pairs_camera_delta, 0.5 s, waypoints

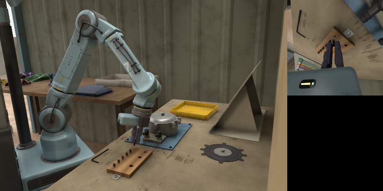R -26 156 825, -19 97 14, 90 12 42, 7. Base. Camera 405, -4 -97 -24

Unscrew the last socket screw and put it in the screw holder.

position x=-1 y=+11 z=+4 rotation rx=-0.4 ry=+0.2 rz=+0.0 grip=-7 | base forward=+0 left=+0 turn_left=+0.0
